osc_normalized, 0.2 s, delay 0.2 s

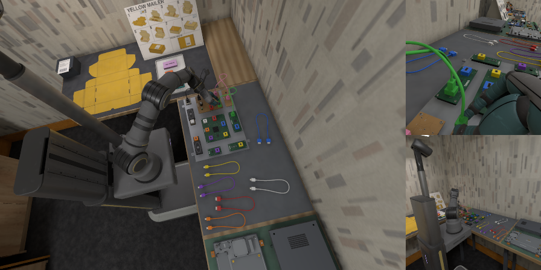R 471 272 56, 62 -4 -78, -3 -100 2, 4, tips 15 26 104, 15 47 105, 6 38 53. Base. Camera 369 -274 903, -2 41 -91, 97 -22 -12

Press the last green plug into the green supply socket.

[-0.004, -0.001, -0.020, -0.002, -0.001, 0.012, 1.00, 0.000, 0.000, 0.000, 0.000, 0.000, 0.000, 0.000, 0.000, 0.000, 0.000, 0.000, 0.000]
